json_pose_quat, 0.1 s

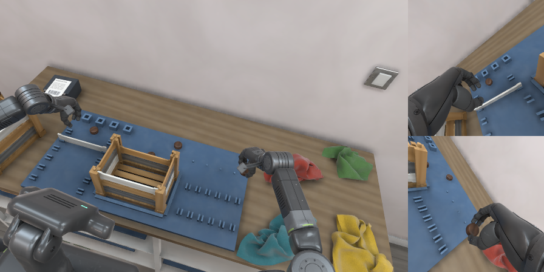R 566 -350 160, 0 0 -100, 87 49 0, 28, tips 15 24 124, 24 67 126, 6 67 125, -10 41 58, -21 39 53. L 557 319 179, -1 -1 -100, -100 1 1, 22, tips 15 -28 125, 24 -65 125, 7 -65 125, -10 -40 66, -22 -39 59. Base. Camera -29 -242 1003, 64 7 -77, 24 -96 11
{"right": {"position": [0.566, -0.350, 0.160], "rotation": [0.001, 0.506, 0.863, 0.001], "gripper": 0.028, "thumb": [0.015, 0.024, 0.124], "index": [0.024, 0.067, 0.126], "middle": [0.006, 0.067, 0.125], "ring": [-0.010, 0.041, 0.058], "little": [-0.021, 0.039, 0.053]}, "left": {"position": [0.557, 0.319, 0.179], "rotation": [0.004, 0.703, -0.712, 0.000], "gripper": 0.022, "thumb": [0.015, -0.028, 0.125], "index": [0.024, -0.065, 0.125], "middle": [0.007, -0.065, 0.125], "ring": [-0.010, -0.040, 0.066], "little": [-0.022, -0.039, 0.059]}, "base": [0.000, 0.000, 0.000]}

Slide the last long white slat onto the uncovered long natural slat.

{"right": {"position": [0.549, -0.325, 0.209], "rotation": [0.000, 0.493, 0.870, 0.001], "gripper": 0.014, "thumb": [0.016, 0.035, 0.122], "index": [0.023, 0.061, 0.123], "middle": [0.006, 0.062, 0.123], "ring": [-0.010, 0.041, 0.057], "little": [-0.021, 0.040, 0.052]}, "left": {"position": [0.558, 0.330, 0.124], "rotation": [0.000, 0.704, -0.710, 0.001], "thumb": [0.015, -0.028, 0.124], "index": [0.024, -0.066, 0.125], "ring": [-0.010, -0.041, 0.066]}}
